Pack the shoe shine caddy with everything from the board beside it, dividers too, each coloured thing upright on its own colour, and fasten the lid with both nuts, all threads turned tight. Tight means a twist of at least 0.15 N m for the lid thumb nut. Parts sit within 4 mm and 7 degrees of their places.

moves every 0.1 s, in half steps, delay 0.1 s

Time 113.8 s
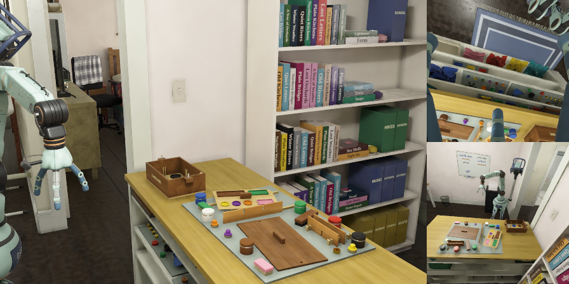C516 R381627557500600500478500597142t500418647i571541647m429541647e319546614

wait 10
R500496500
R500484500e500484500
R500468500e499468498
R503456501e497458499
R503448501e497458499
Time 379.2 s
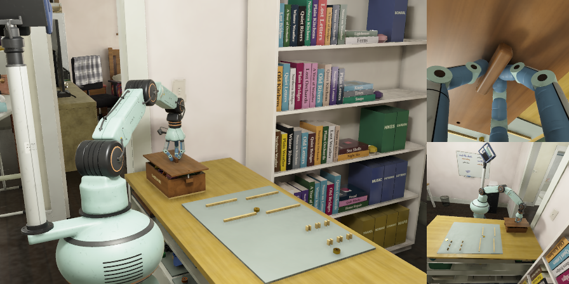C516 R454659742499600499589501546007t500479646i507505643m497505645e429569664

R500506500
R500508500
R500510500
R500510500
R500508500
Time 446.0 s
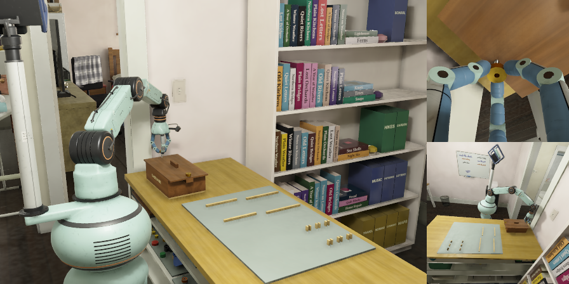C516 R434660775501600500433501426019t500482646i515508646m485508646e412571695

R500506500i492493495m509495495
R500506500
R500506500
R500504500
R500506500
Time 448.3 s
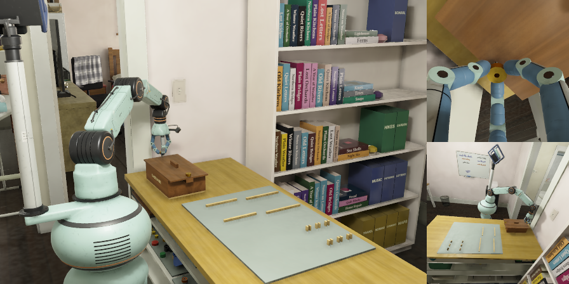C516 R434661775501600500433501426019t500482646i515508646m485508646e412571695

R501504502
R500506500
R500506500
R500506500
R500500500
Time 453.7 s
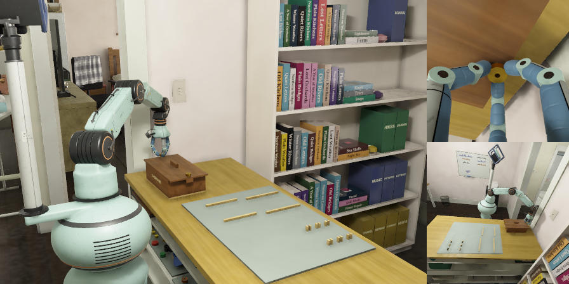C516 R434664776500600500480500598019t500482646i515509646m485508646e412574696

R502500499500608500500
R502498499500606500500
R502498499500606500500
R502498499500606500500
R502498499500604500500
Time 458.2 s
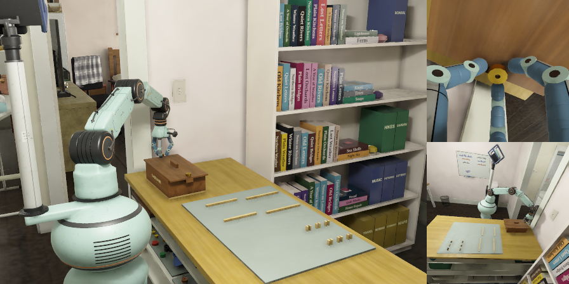C516 R434664776500600501420500440030t500477646i520511646m480511646e412573696

R500500500500436500500i497498499m504498499
Rt500504499i494496498m506496498
Rt500501500i499500500m501499500
R500500500500500500500t500499501i502501501m498501501
Ri503502502m497502501
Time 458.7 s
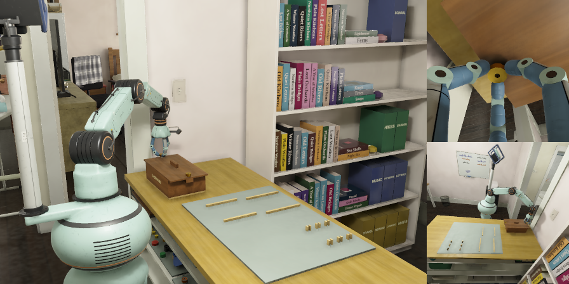C516 R434664776500600500449500414025t500479646i518510646m482510646e412573696

Rm497502501
Rt500504500i497499500m503498500
R500500500500504500500t500505500i495498500m504498500
R500502500500512500500t500505500i495497500
R500502500500546500500t500500499i498499500m501500500
R500502500500586500500t500503498i496498498m504497498
R500502500500604500500t500507497i492496496m508495496
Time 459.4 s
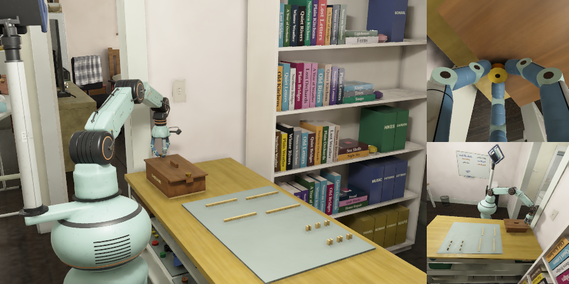C516 R434664776500600501423500437021t500481646i516509647m484510647e412573696

R500502500500608500500t500510496i489494494m511493494
R501500502500608500500
R501500502500610500500t500508497
R500500500500608500500m510493495
R500500500500608500500
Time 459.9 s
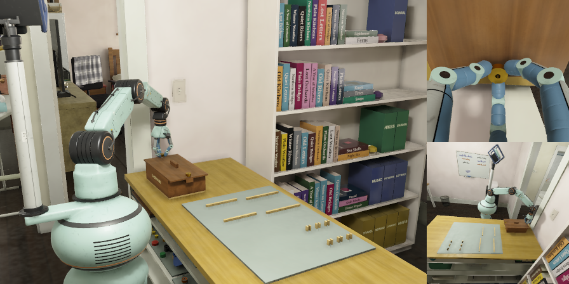C516 R434664776500600501405500532019t500483646i515509646m485510646e412573696

R501500502500610500500m510492495
R501500502500608500500
R500500500500610500500
R502500499500608500500
R502500499500610500500
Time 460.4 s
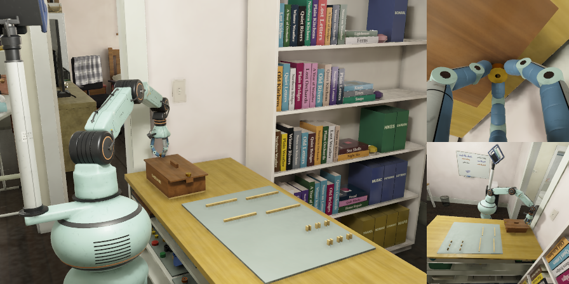C516 R434664776500600500469500595019t500483646i515509646m485509646e412573696

R502500499501608502500
R502500499501608502500
R502500499500610500500
R502500499500610500500i488495494m509492495
R502500499500608500500
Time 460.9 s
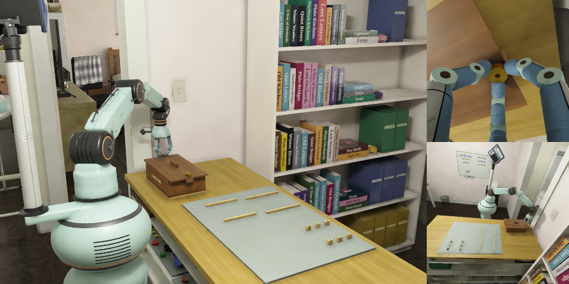C516 R434664776500600501565500576019t500483646i516508646m485509646e412573696

R502500499500610500500
R502500499500608500500
R502500499500608500500
R502500499500608500500
R499500498500610500500
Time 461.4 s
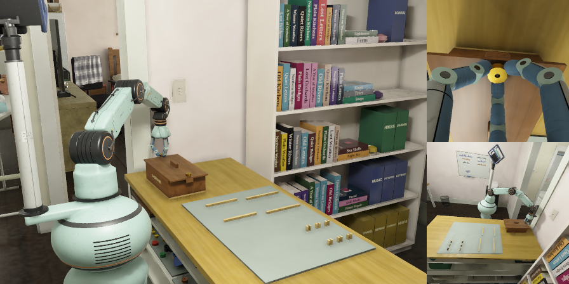C516 R434664776500600501599500485019t500483647i515509646m485508646e412574696

R499500498500610500500
R500500500500610500500
R500500500500608500500t500507497i491497496m507494496
R500500500500608500500t500502499i497499499m503498499
R500500500500604500500t500499500i501500500m499500500
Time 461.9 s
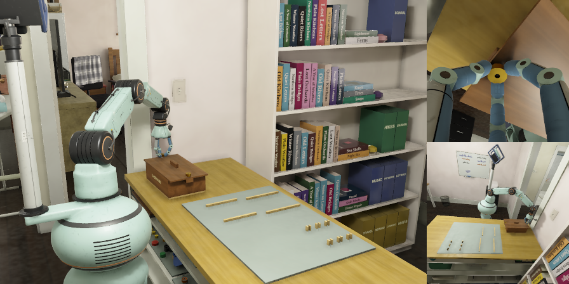C516 R434664776500600501538501407019t500483647i515509646m484508646e412573696

R500500500500564500500t500497500i503501500m498501500
R500500500500514500500t500495500i504502500m496502500
R500500500500458500500
R500500500500416500500t500497500
R500500500500396500500m499501500
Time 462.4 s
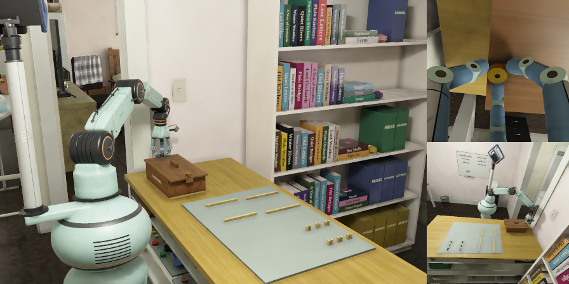C516 R434664776500600501523501403028t500477647i519511646m481511647e412573696

R500500500500390500500i501501500
R500500500500392500500
R500500500500390500500
R500500500500392500500
R500500500500392500500
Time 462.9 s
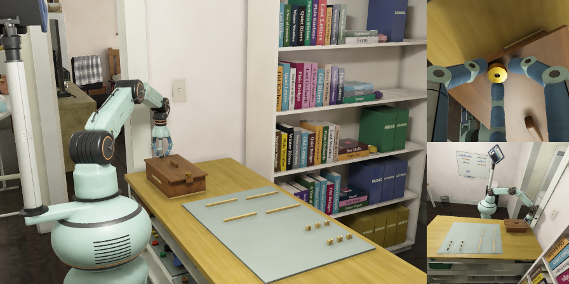C516 R434664776500600500595500469030t500477647i520512646m480511647e412574696

R500500500500390500500
R500500500500390500500
R500500500500390500500
R500500500500392500500
R500500500500392500500
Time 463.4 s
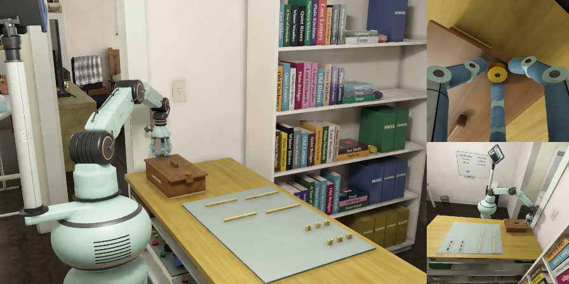C516 R434664776500600500569500572030t500477647i520512646m480511647e412574696

R500500500500392500500
R500500500500392500500
R500500500500390500500
R500500500500392500500
R500500500500392500500
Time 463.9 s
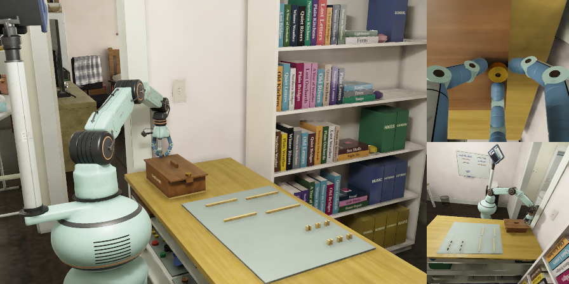C516 R434664776500600501485499599030t500477647i520512646m480511647e412574696

R500500500500390500500
R500500500500392500500
R500500500500392500500
R500500500500390500500
R500500500500392500500
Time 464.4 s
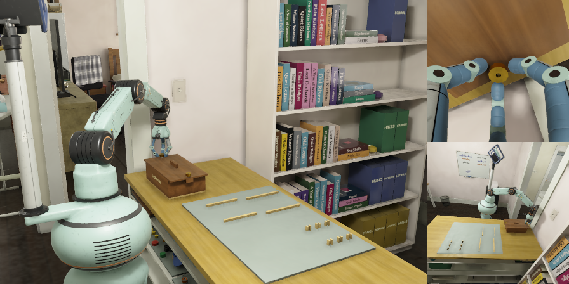C516 R434664776500600500408500538030t500477647i520512646m480511647e412574696

R500500500500392500500
R500500500500390500500
R500500500502390499500t500501500m501500500
R500500500502392499500t500504498i496497498m505497498
R499500498500398500500t500502500i499499500m501499500
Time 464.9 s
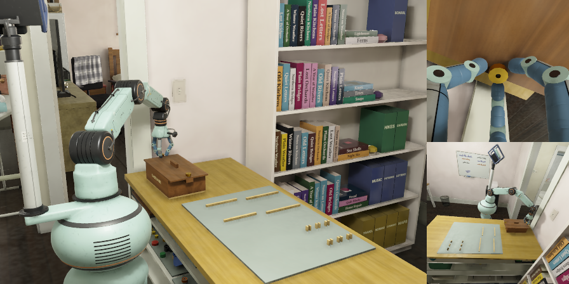C516 R434664776500600501419500441030t500477647i520512646m480511647e412573696

R500500500500432500500t500503499i496498499m504498499
R500500500500474500500t500505498i494496497m506496497
Rt500499501i500500501m499501501
Rt500498501
Rt500497501i503502502m497502501
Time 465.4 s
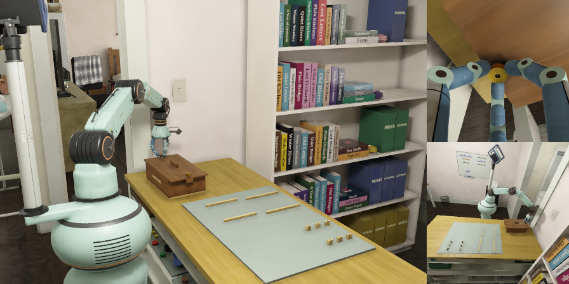C516 R434664776500600500449500414023t500480646i517509645m483509646e412573696

hold
Rt500505500i496498500m504498500
R500500500500504500500t500505500
R500500500500512500500t500505500i495497500
R500500500500546500500t500499500i495497500m501500500
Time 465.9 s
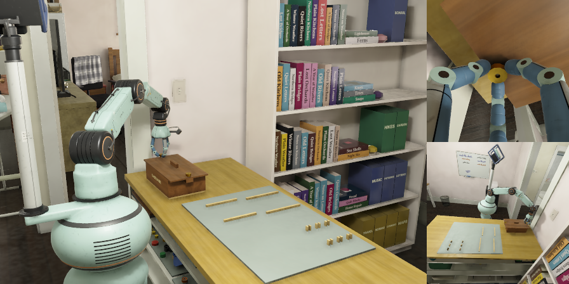C516 R434664776500600501442500418021t500481647i516509647m484510647e412573696

R500502500500586500500t500504499i496498498m505497498
R500502500500606500500t500507497i492496495m509494495
R501502502500608500500t500510495i489494493m512492493
R501500502500608500500t500509496
R500500500500608500500i488495494
